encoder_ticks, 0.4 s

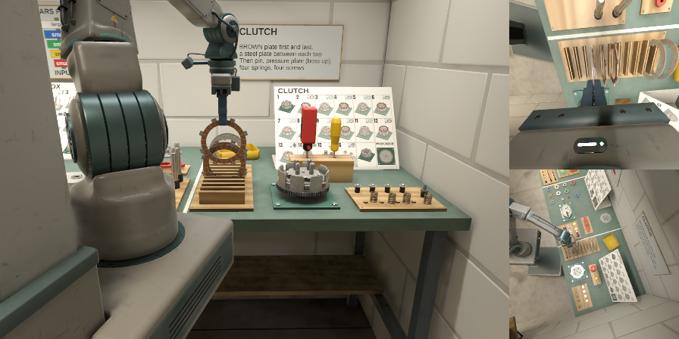R joints -48 30 -59 109 31 58 48, 518 26 988, 1 1 -100, 95 31 1, 2. Torso joints 499. Base. Camera -351 -319 1155, 91 27 -31, 29 -96 1
1498,2387,1382,3290,2396,2706,2593,2,499,0,0,2048

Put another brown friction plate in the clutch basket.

1479,2265,1321,3286,2368,2715,2550,0,500,0,0,2048
